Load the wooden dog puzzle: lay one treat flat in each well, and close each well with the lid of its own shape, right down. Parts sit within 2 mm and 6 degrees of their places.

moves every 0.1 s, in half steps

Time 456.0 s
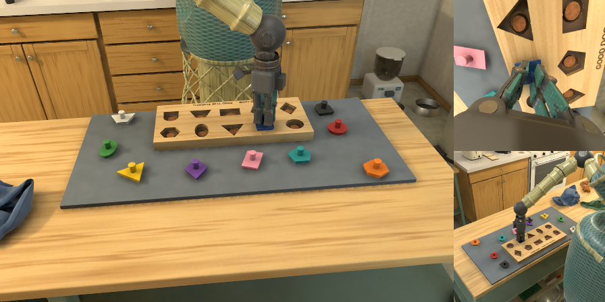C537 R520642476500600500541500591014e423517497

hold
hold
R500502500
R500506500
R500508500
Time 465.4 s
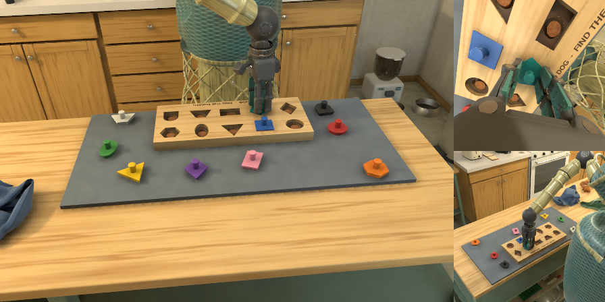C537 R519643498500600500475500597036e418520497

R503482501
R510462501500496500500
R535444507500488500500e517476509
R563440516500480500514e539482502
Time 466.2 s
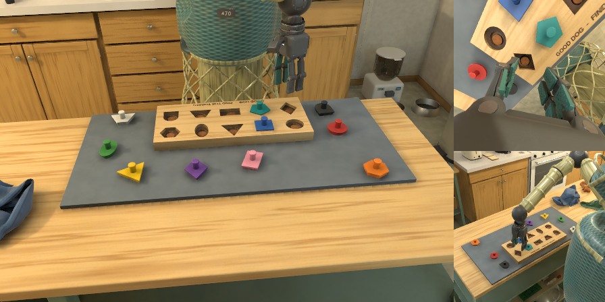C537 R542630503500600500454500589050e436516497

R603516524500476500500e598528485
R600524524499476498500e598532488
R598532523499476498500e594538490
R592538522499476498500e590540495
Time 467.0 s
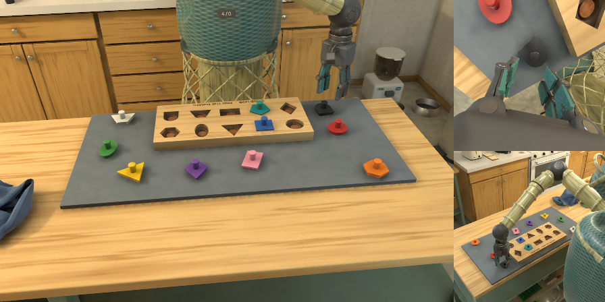C537 R574641510500600500431500573050e468529494

R500500500500500500500
hold
R496502498500500500486
R480518482
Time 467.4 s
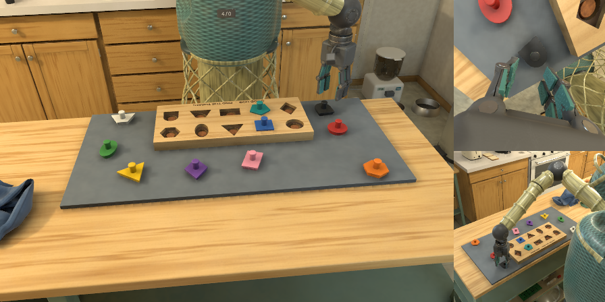C537 R573641510500600500431500573050e468529493

R466534467
R472534473
R485526486e488518491
R496512498
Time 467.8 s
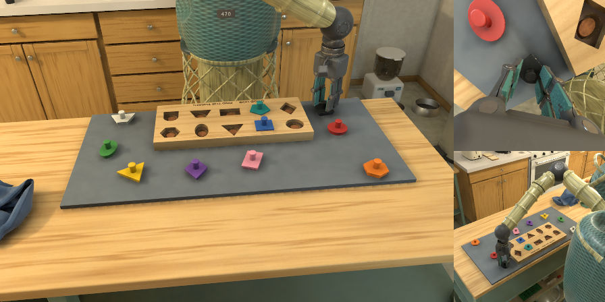C537 R568648505500600500431500573036e464532491

hold
hold
R500500500500498500474
hold
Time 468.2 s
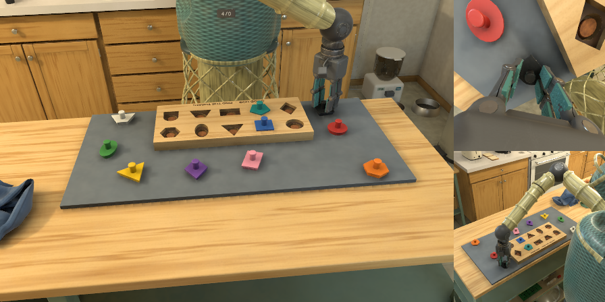C537 R568648505500600500431500573036e464533491

hold
hold
hold
hold
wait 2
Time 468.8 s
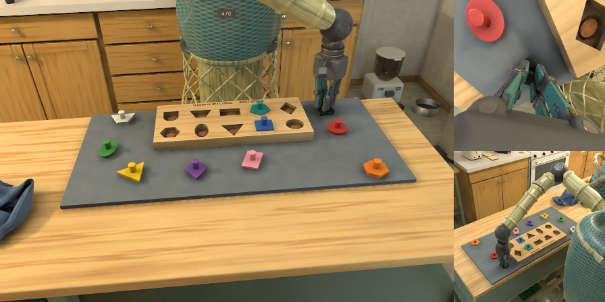C537 R568648505500600500431500572014e464533491

R497482499500502500500
R493466500500508500500
R484458500500520500500
R477460500500532500500e473468509
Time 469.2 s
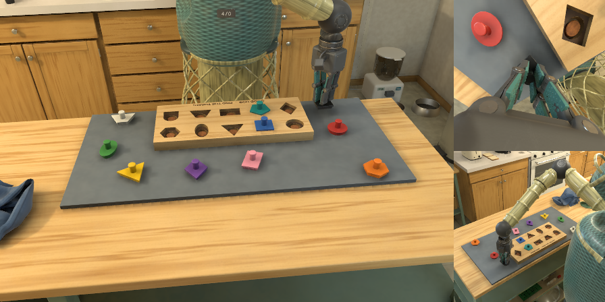C537 R566641505500600500439500579014e461528493

R470462497500536500500
R465468496500538500500
R460472496500538500500
R458476497500538500500e461470509
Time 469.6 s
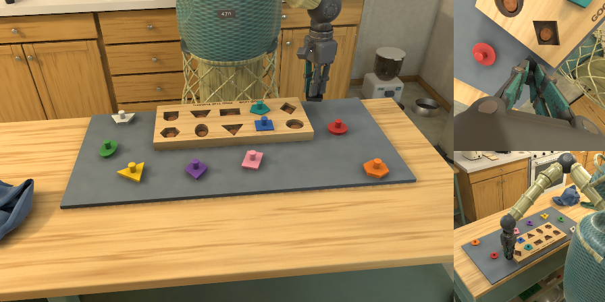C537 R558635504500600499464501593014e454520495

R456480496503538501500
R453484496503538501500
R453486496500540500500
R453488496498538501500
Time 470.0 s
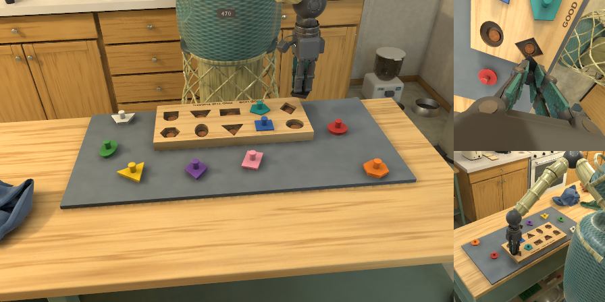C537 R548631503501600500492500600014e445513498

R453488496501538502500e464474514
R452490494501538502500e461480512
R452492494500538500500
R453494496500538500500
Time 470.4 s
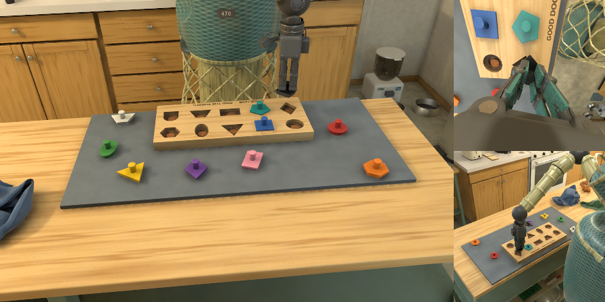C537 R537629502500600500521500598014e437507501

R454494497500538500500
R453494496500538500500e465476519
R450496495501538502500e465480519
R450498495501538502500e467480520
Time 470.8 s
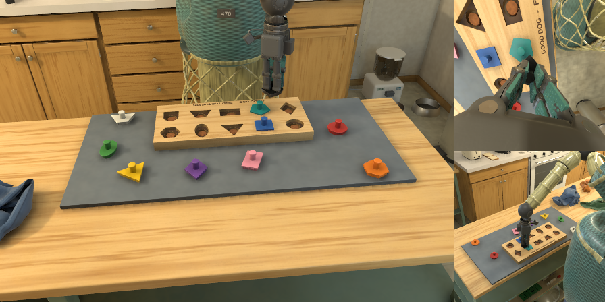C537 R528629501500600500544500590014e430502506

R453498496500540500500e470478520
R453498496500538500500e470476520
R450498495501538502500e470478520
R451500497501538502500e473480521
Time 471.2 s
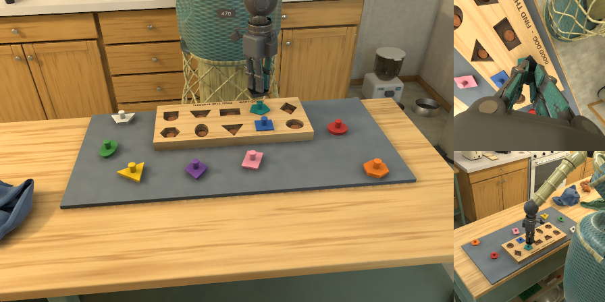C537 R516628500500600500571500570014e423497510

R453500496500538500500e474480523
R453500496498538501500e474480523
R452500494498538501500
R450502495501538502500
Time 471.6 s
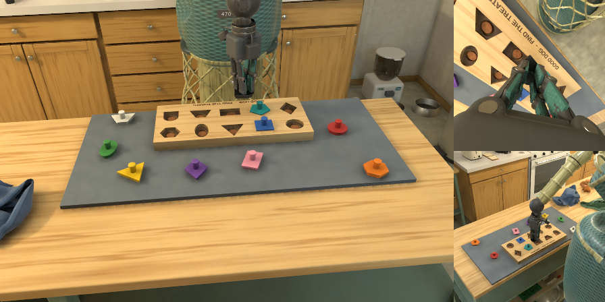C537 R506629498500600500588500547014e417493515

R453502496501538502500
R453502496500538500500
R453502496500538500500e475484520
R450502495500538500500e475486520
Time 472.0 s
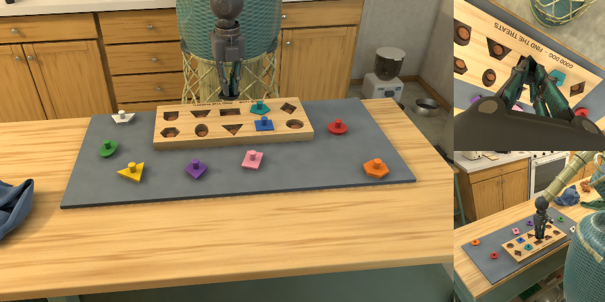C537 R495629497500600500598500520014e412489520

R450506495500540500500e480486521
R453506496500538500500e483486522
R453504496501538502500e485484521
R453504496499538503500e486484520
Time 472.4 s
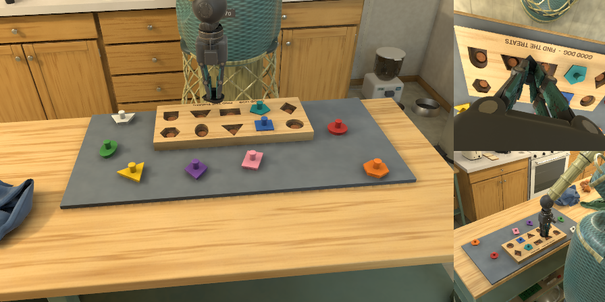C537 R485630496500600500600500491014e407486524

R453506496498538501500
R453506496500538500500
R453506496501538502500
R453508496501538502500
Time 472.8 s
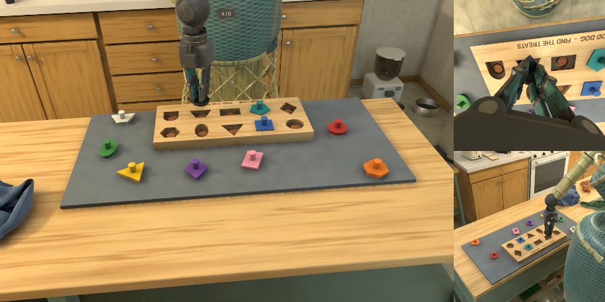C537 R474632495500600500593500463014e404483528

R453510496500540500500e490490515
R453510496500540500500e489492516
R453510496498538501500e493490516
R453510496499538503500e498490513
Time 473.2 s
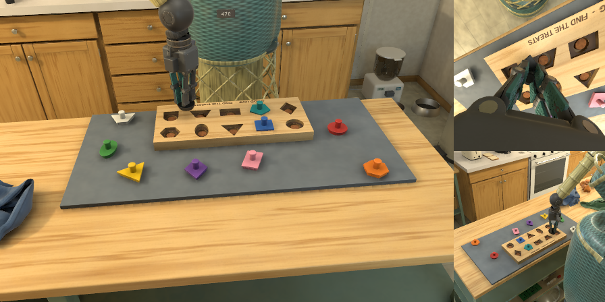C537 R465634494501600500580500441014e402481532

R453512496501538502500
R457516495500536500500
R467516496500526500500
R478514499500516500500
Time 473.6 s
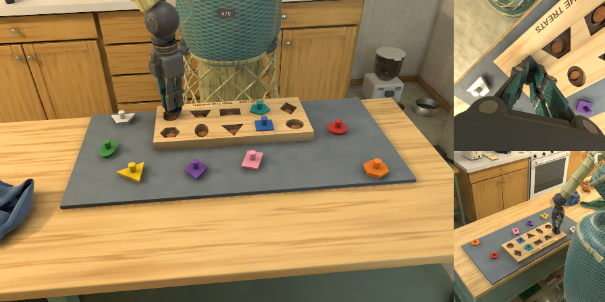C537 R456638493501600500562500422014e402480533

R490510499499508503500
hold
R503498501500500500500
R501498502
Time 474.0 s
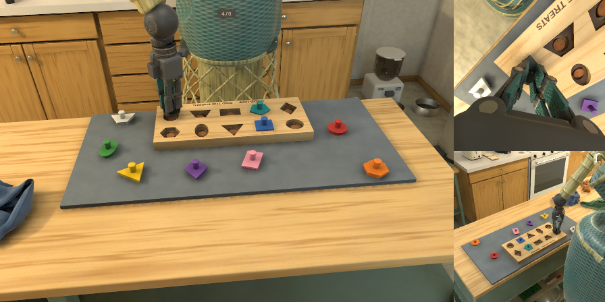C537 R455638493500600500560500420014e404480533

hold
hold
hold
hold
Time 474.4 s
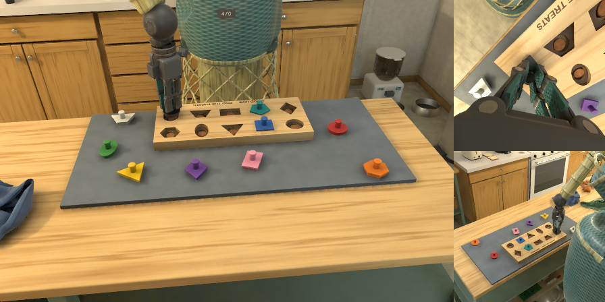C537 R455639493500600500560500420014e403480533

R502498499
hold
hold
hold
R500502500
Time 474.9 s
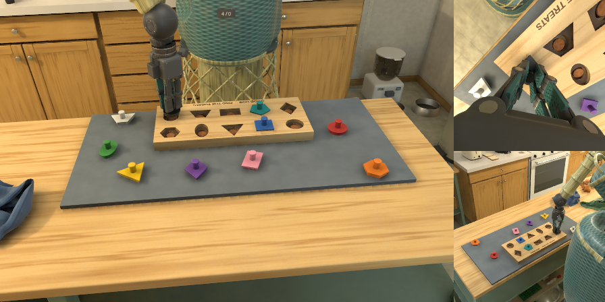C537 R455638493500600500560500420014e403480533

R497506499
R495508499
R497508499
R500508500
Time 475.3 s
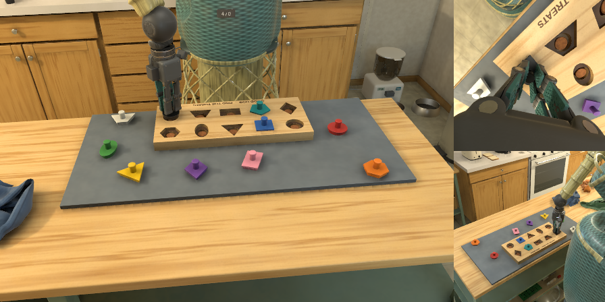C537 R454640493500600500560500420014e404481532

R500510500
R500510500e502506492
R501510502e502506492
R503512501e507506491
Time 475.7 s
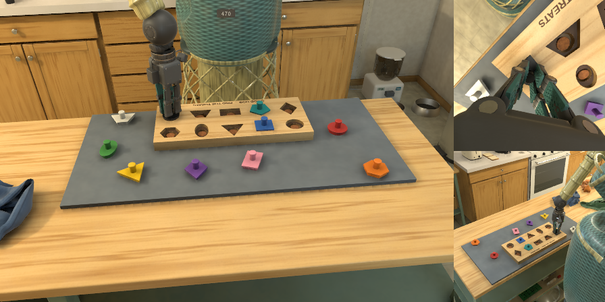C537 R454642493500600500560500420014e405482530

R502510499e508504493
R501498502
R502498499
hold
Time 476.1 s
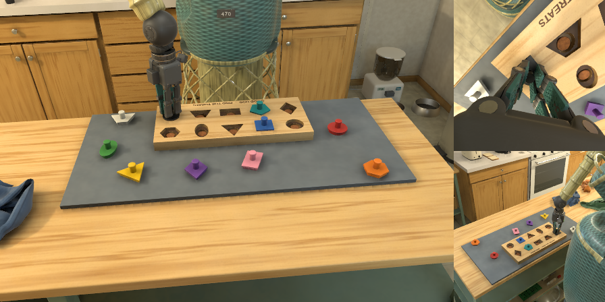C537 R454643493500600500560500420014e405482530

hold
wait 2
R501500502500500500522
R502500499
hold
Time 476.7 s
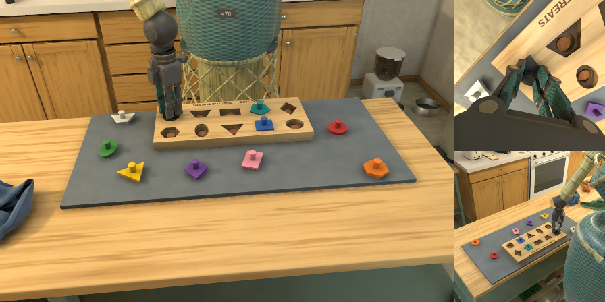C537 R454643493500600500560500420035e406482530

hold
hold
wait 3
R498500501
hold
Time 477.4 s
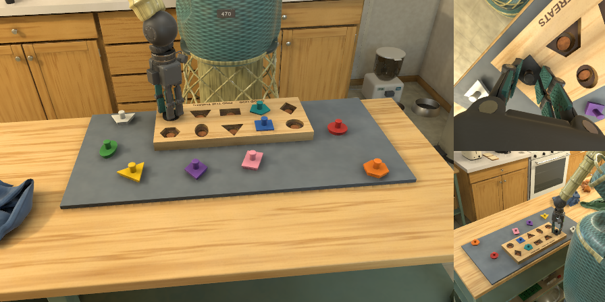C537 R454643493500600500560500420036e405482530

hold
R500478500500498500500
R496454500500496500500e462484537
R482424501500488500500e428480562
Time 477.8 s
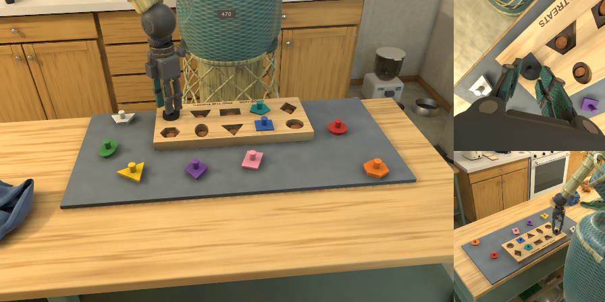C537 R453636493500600500562500422036e402480534

R463410501500480500514e404484581
R432432499500476500500e391502579
R406472498500476500500e391522563
R395512496500476500500e404536541
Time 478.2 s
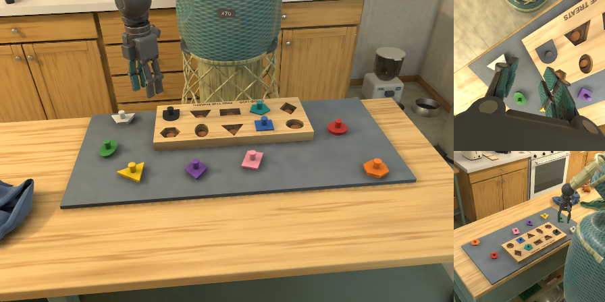C537 R438625493500600499575499434050e380480550

R397542496501476502500e418544523
R403560498501476502500e431550509
R410566498501476502500e441550503
R432556499501482502500e460538499
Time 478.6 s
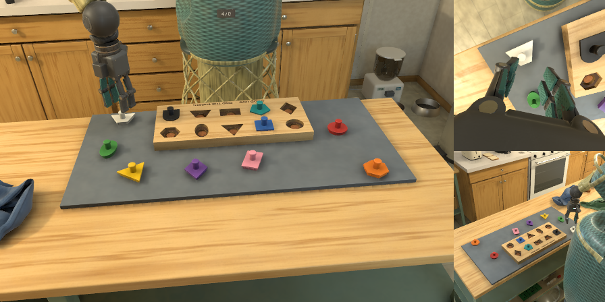C537 R418637492501600500585500447050e363491553

R455540499498490501500e476526496
R478522499498494501500e491510496
R494506501e501502497
Re503500498
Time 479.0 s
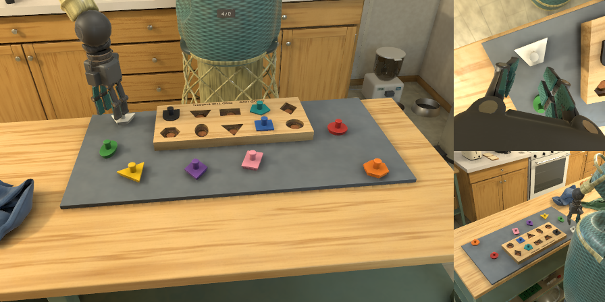C537 R413641492500600500587500451050e359494553

hold
R502504503501502502486
R514520524
R526534543500500500500e522496478
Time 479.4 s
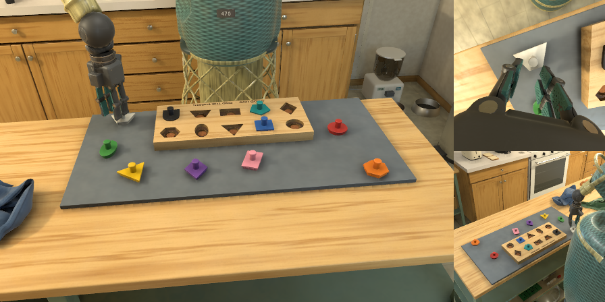C537 R415644495500600500587500450036e361494551

R523532538e517500478
R511522519e510504482
R503512505
hold
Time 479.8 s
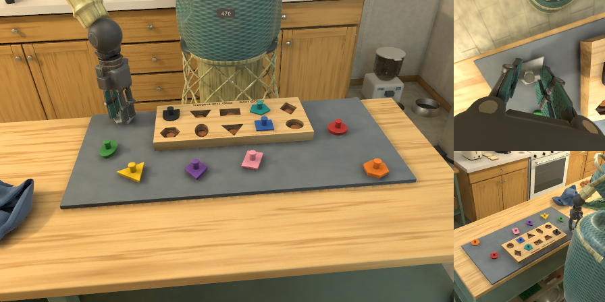C537 R417648499500600500587500450036e364494547

hold
R501498502500500500474
R500500500
hold
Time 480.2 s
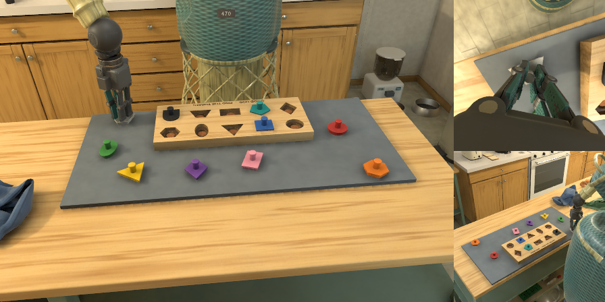C537 R417648499500600500587500450015e364494547

hold
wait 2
R507480500
R518456499
R545436497e516470523
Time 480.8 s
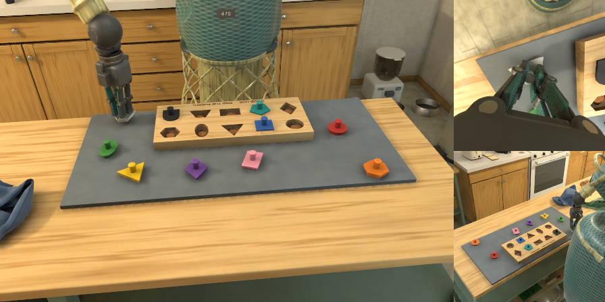C537 R419644499500600500587500450014e365491550

R572430496500502500500e531466509
R592440494e550464491
R604452494500504500500e564468475
R610466492e572476461
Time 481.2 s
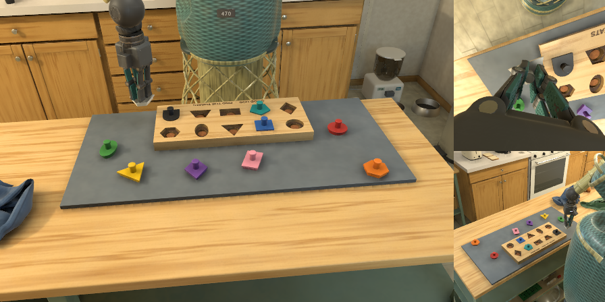C537 R437631498499600500586501449014e376483549

R613476493e578480455
R614490492501502497500e586486449
R614504492501504497500e593494444
R611524491e601502435
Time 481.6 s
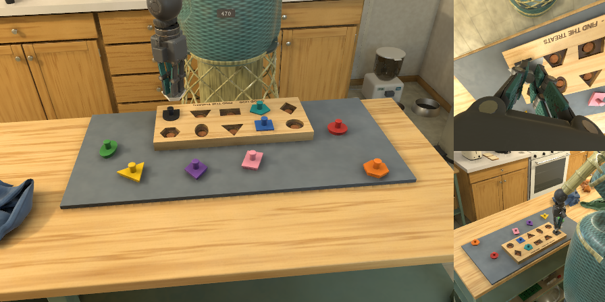C537 R461628496499600500585501447014e395479538

R601540493499502498500e602512432
R568548497
R531546498501502497500
R509528499
